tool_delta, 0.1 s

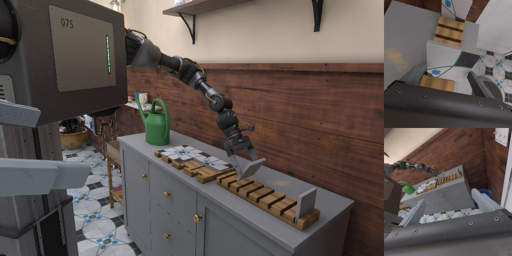R -138 70 221, 57 34 75, 71 26 -66, 110. L 229 383 909, 38 81 -45, -78 2 -62, 99. Base. Camera 505, 0 24 97, 100 -2 0

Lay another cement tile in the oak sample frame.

R500500500 L453505467500482501490 B500500500
